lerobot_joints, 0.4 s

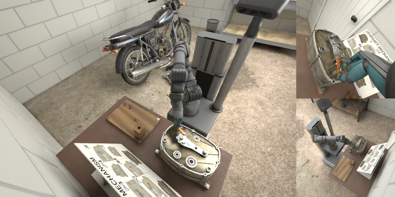R joints -55 -42 -33 122 -20 55 -2, 360 58 147, 4 3 -100, 88 48 5, 14, tips 12 21 104, 12 58 105, 6 37 62. Torso joints 351. Base. Camera 700 189 695, -52 -44 -73, -60 79 -6
{"j1.pos": -54.6, "j2.pos": -41.9, "j3.pos": -33.2, "j4.pos": 121.8, "j5.pos": -20.0, "j6.pos": 55.0, "j7.pos": -2.1, "grip.pos": 17, "thumb_x.pos": 12.4, "thumb_y.pos": 20.9, "thumb_z.pos": 104.3, "index_x.pos": 12.4, "index_y.pos": 57.8, "index_z.pos": 105.2, "middle_x.pos": 5.6, "middle_y.pos": 36.5, "middle_z.pos": 62.0, "t1.pos": 350.8, "forward.pos": 0.0, "left.pos": 0.0, "turn_left.pos": 0.0}

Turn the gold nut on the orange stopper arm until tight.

{"j1.pos": -91.0, "j2.pos": -51.7, "j3.pos": -60.2, "j4.pos": 104.4, "j5.pos": -13.9, "j6.pos": 76.7, "j7.pos": -50.0, "grip.pos": 11, "thumb_x.pos": 12.4, "thumb_y.pos": 25.9, "thumb_z.pos": 104.3, "index_x.pos": 12.4, "index_y.pos": 52.8, "index_z.pos": 105.2, "middle_x.pos": 5.5, "middle_y.pos": 36.7, "middle_z.pos": 62.1, "t1.pos": 350.2, "forward.pos": 0.2, "left.pos": 0.0, "turn_left.pos": 0.0}
